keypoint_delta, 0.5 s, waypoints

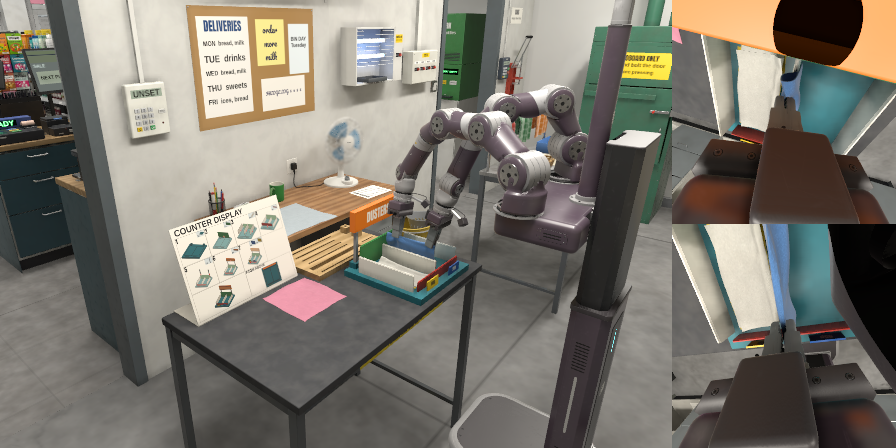R 320 690 1526, -23 97 9, 64 8 76, 8. L 214 694 1618, -14 98 -15, 63 20 75, 2. Base. Camera 832, 0 37 93, 100 1 0

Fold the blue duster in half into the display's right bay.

R496508496502501502496501495 L496509495502501503496499496
